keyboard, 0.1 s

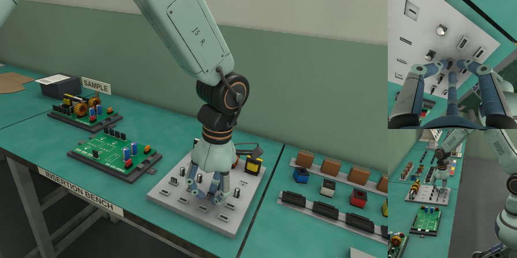R 61 409 442, 0 100 -1, -46 -1 -89, 21, tips 0 -19 147, 16 9 147, -16 9 147. Base. Camera 432, 3 48 88, 100 -6 0

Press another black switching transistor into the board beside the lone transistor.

> f1 x2 thumb 0 3 0 index -3 -1 1 middle 2 -1 0
